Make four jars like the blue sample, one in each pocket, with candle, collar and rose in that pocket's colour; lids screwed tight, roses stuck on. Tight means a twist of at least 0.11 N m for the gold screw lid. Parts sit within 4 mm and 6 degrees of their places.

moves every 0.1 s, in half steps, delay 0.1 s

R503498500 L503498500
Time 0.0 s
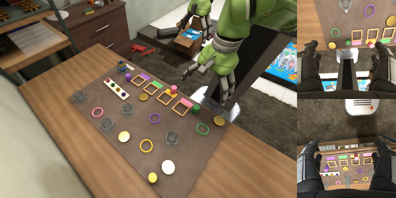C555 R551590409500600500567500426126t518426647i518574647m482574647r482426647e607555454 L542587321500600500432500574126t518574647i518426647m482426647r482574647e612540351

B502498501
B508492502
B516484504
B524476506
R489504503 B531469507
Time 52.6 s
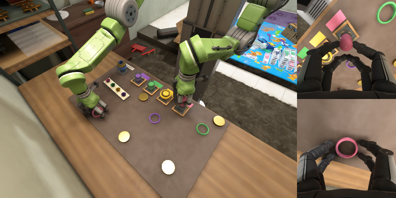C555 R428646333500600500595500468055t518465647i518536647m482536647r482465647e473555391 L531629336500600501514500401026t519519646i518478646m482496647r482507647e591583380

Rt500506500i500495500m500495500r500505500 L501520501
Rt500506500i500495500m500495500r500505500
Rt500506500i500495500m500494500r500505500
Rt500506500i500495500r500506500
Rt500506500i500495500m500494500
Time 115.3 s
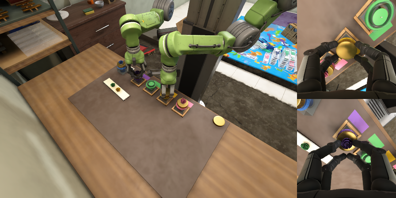C555 R479630383500600500600500504026t519480646i518522646m482508647r482491647e516578449 L517632354500600500501500600041t519528646i518472646m482472646r482528646e589578378

R500480500t500489500i500511500m500518500r500482500 L500498500500456500500t499505500i500494500r500505500
R497462497t500489500i500512500m500520500r500480500 L501500501500416500500i500496500
R480460486500496500500t500494500i500508500 L501500501500396500500
R462472474500494500500t500499500i500502500 L501500501500394500500
R449496464500494500500i500498500 L501500501500392500500
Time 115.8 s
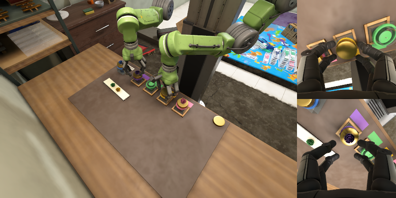C555 R475623380500600500600500506048t519469647i518533646m482529647r482471647e514576444 L517632354500600500437500578050t518532646i518467646m482467646r482533646e589580378

R442516460500492500500i500497500 L500500500500392500500
R440530461500492500500 L500500500500392500500
R444536462499494501500 L500498500500392500500
R446540464499494501500 L501498501501392499500
R450540465499494501500 L501498501500394500500
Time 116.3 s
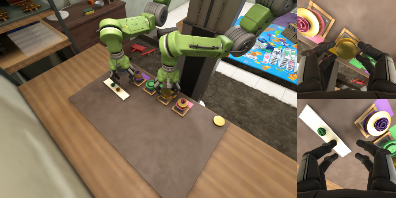C555 R459631369501600500599499512045t519470647i518531646m482529647r482470647e504578431 L516632353500600500400500490050t518533646i518467646m482467646r482533646e589584377

R456534471499492501500 L501500501500394500500
R464526476 L501500501500392500500
R481514487499496501500 L501500501500392500500
R496504496 L501500501500392500500
L501498501501392499500
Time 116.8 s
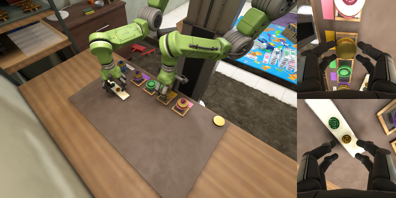C555 R452637364501600500599499517045t519470647i518531646m482529647r482470647e499578425 L516632353500600500461500408050t518533646i518467646m482467646r482533646e588587377

L503498503501392499500
L501498501500392500500
L501500501500394500500
L500500500500394500500
L500500500500392500500
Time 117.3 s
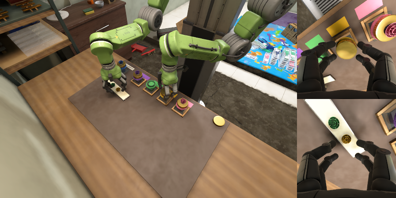C555 R452637364500600500599500517045t519470647i518531646m482529647r482470647e499578425 L517632353500600500546500411050t518533646i518467646m482467646r482533646e587589377

L501500501500392500500
L501498501500392500500
L501498501500392500500
L501500501500392500500
L501500501500392500500
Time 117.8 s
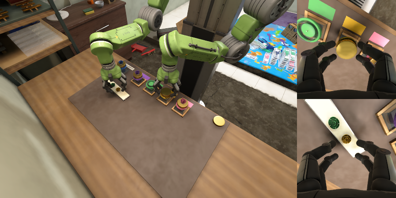C555 R452637364500600500599500517045t519470647i518531646m482529647r482470647e499578425 L517632353500600500600500499050t518533646i518467646m482467646r482533646e587591377

L501500501500392500500
L501500501500392500500
L501498501500400500500
L501498501500436500500
hold
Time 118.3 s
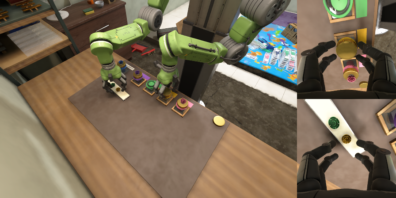C555 R452637364500600500599500517045t519470647i518531646m482529647r482470647e499578425 L516632354500600500572500569050t518533646i518467646m482467646r482533646e586593377

hold
hold
R501518501t500505500i500496500m500494500r500505500 L501502501500500500500t500496500i500504500m500505500r500495500
R501536501
R501536501t500505500i500496500m500494500r500505500 Lt500495500i500504500m500505500
